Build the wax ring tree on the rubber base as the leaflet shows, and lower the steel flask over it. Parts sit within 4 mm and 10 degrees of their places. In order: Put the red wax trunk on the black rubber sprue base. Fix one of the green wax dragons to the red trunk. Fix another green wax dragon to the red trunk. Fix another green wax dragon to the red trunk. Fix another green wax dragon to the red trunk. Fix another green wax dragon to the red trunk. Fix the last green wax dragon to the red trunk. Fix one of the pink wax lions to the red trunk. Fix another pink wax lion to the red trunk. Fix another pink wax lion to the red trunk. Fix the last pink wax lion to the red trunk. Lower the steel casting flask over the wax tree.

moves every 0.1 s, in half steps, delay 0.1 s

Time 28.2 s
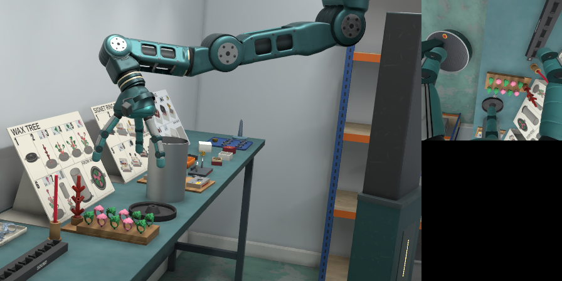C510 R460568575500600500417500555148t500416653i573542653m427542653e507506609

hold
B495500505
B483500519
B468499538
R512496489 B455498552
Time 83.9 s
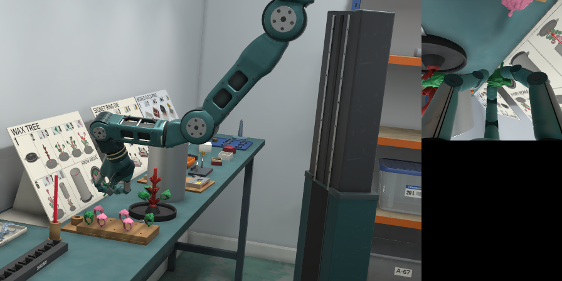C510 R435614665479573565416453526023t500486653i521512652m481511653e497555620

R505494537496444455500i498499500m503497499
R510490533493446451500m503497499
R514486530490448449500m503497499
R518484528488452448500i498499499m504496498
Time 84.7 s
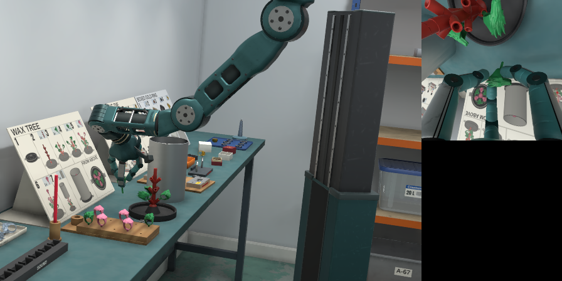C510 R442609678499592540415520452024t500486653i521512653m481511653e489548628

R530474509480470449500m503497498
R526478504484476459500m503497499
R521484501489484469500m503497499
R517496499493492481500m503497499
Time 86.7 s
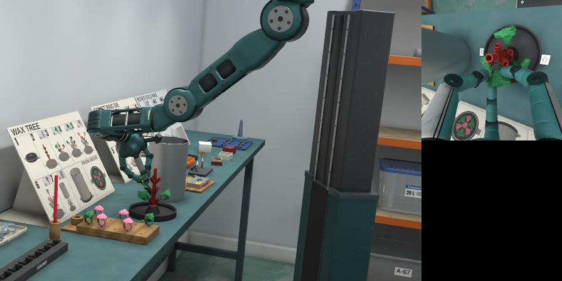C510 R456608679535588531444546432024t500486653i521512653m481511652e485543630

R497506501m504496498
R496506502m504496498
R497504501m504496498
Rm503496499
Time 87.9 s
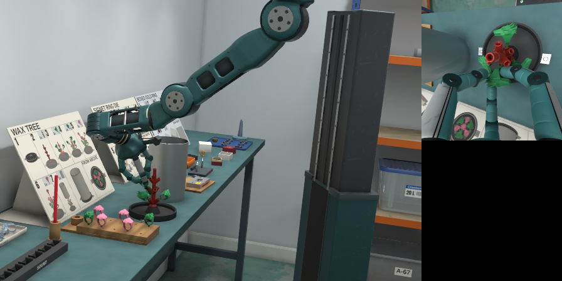C510 R455609679535589531443546432027t500484653i522513652m479512653e483541631

Rt500499500m499501500
hold
Ri501501500
Rt500499500
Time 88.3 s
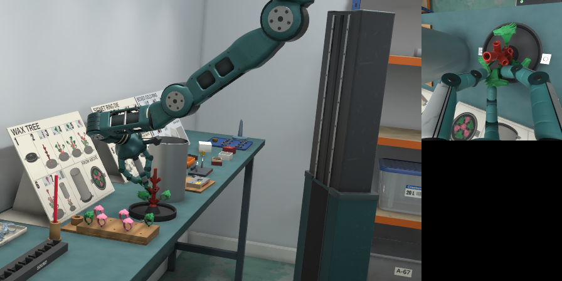C510 R455609679535589531443546432029t500483653i523513652m478512653e483541631

Rm499501500
Ri501501500
Rt500499500
Rt500498499i503502500m499501499
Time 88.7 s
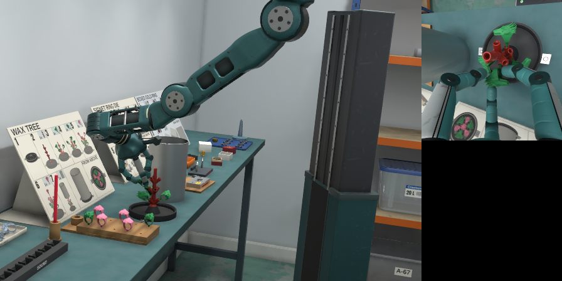C510 R455609679535589531443546432031t500482653i524514652m478513653e483541631

R495490497
R491478492t500499500
R488470490
R486468489498498499500
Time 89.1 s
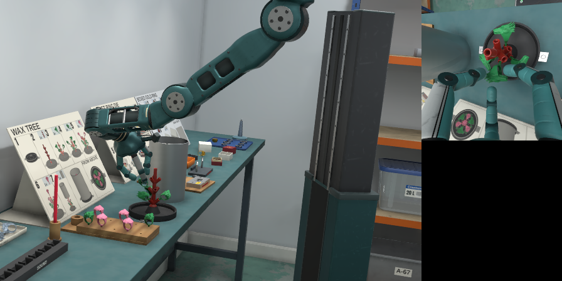C510 R453605678535589531443546431035t500480653i527515652m477513652e483541630

R480476487494490498500
R474488486489478498500
R465498480483462496500
R459504471474450496500
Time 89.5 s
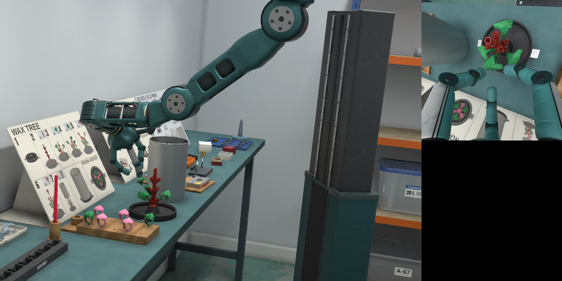C510 R448602675532590529453542422035t500480653i527515652m477513652e483542628

R459510460466444497500
R461512449461444499500
R465516440456444503500
R469518433454446506500
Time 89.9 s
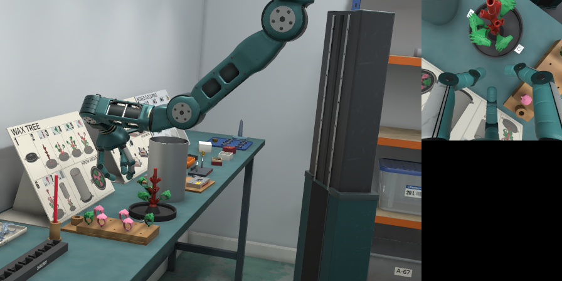C510 R438605663523596513497514401035t500480653i527515652m477513652e489548624

R472518428459444509500
R472516428465440513500
R474516429473436516500
R476514433481434519500
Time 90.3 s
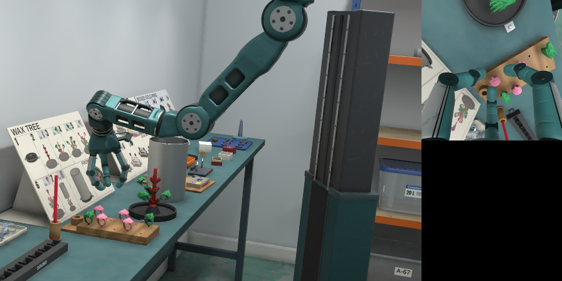C510 R433608649515599496535491407035t500480653i527515652m477513652e494552622

R478512438487436520500
R479510439490438522500
R483508444490446522500
R487508449490456520500
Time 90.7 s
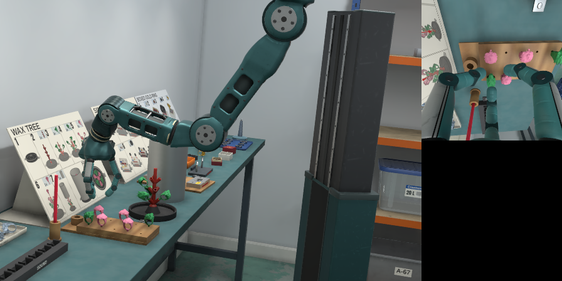C510 R428610634503600492576492435035t500480653i527515652m477513652e503559618

R493510460490470515500
R498512473491482511500
R500508486494492506500
hold
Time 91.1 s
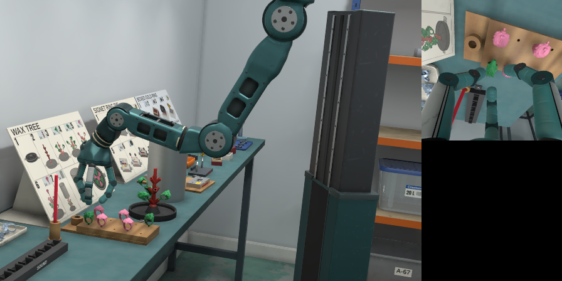C510 R426612626496599485588497453035t500480653i527515652m477513652e509562617

R500502500
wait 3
Rt500498500i497498500m498501500
hold
hold
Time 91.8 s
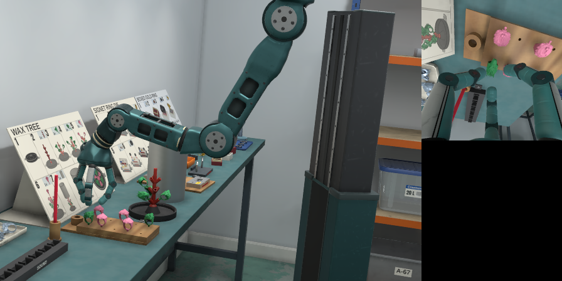C510 R426613626495599485588497453035t500479653i526515652m476514652e509562617

hold
hold
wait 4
R499510497
R499522494
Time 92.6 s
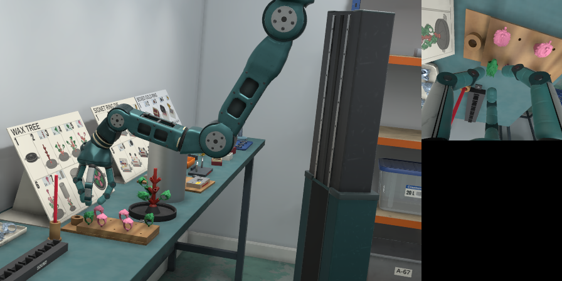C510 R426613626495599485588497453036t500478653i524514652m475515652e509562617

R497530493
R497532493498500499500
R499528494
R499522497
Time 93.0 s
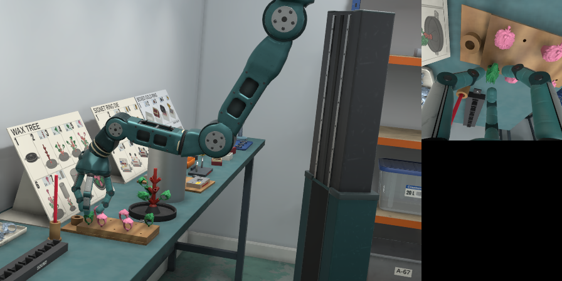C510 R426619625496599484588496453036t500478653i524514652m475515652e509562616

R501512498
hold
R500500500
hold
Rt500503500i498499500m502499500
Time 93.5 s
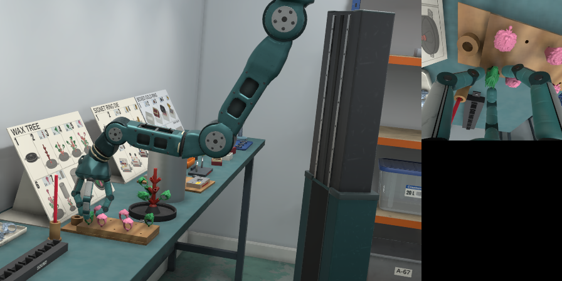C510 R426622625496599484588496453036t500478653i524514652m475515652e509562616

Rt500505500i496498500m504498500
Rt500505500i496498500
Rt500506500i496498500m504498500
Rt500503500i496497500m504498500
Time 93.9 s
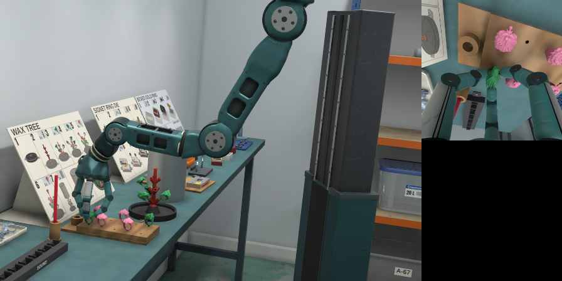C510 R426622625496599484588496453028t500483653i521512653m478513653e509562616

Rt500503499i497498499m503498499
Rt500502498i497498498
hold
R500498500
R500486500
R502470501502500501500
